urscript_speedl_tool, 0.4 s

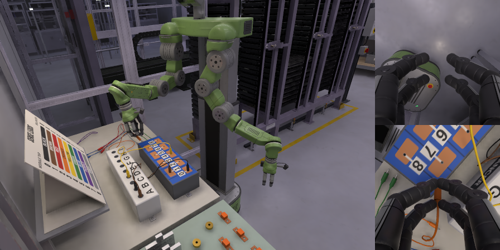R -297 598 1003, 23 97 -6, -26 0 -97, 0, tips 18 -5 146, 18 6 147, -18 8 146, -18 -9 147. L 401 917 938, 1 100 0, -36 0 -93, 24, tips 18 20 146, 18 -20 147, -18 -20 147, -18 20 147. Base. Camera 1586, -3 49 87, 100 6 0

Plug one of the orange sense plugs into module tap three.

speedl(in_tool([0.148, 0.070, 0.016, 0.13, -0.48, -0.93]), a=5) # right
rq_move(255) # right
set_thumb([0.000, 0.000, 0.000]) # right
set_index([0.000, 0.000, 0.000]) # right
set_middle([0.000, 0.000, 0.000]) # right
set_ring([0.000, 0.000, 0.000]) # right
speedl(in_tool([0.000, 0.000, 0.000, 0.00, 0.00, 0.00]), a=5) # left
rq_move(208) # left
set_thumb([0.000, 0.000, 0.000]) # left
set_index([0.000, 0.000, 0.000]) # left
set_middle([0.000, 0.000, 0.000]) # left
set_ring([0.000, 0.000, 0.000]) # left
set_base([0.000, 0.000, 0.000])
